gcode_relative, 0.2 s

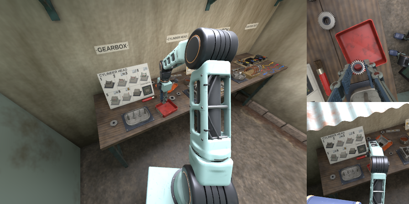R 567 96 119, 1 -1 -100, -87 -49 -1, 33. Base. Camera 0 139 685, 69 4 -73, 5 -100 0

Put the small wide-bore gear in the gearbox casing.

G91 G1 X-19.8 Y40.1 Z9.0 A0.0 B0.0 C0.0 S0.0
